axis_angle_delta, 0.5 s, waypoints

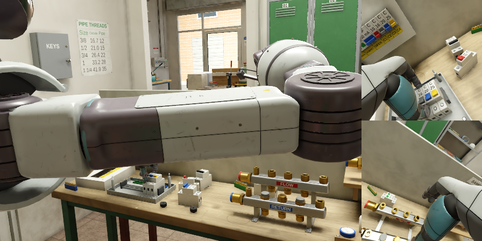R 811 -331 1181, 0 -1 -100, 100 0 0, 119, tips 21 -14 152, 30 130 154, 6 130 155. L 723 190 959, 1 -1 -100, -98 -20 -1, 23, tips 21 -27 153, 22 -86 154, 9 -55 79. Base. Camera -168 -745 1421, 75 64 -19, 64 -77 -5

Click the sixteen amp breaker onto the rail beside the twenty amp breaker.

right position: 0.0 0.0 0.1; thumb: 0.0 0.0 0.0; index: 0.0 0.0 0.0; middle: 0.0 0.0 0.0
left position: -0.1 0.0 0.5; rotation: 0.26 0.89 -0.36 0.2; gripper: 0.8; thumb: 0.2 -1.7 -0.3; index: 0.3 1.7 -0.4; middle: 0.0 -0.1 -0.1
base: 0.0 0.0 0.0
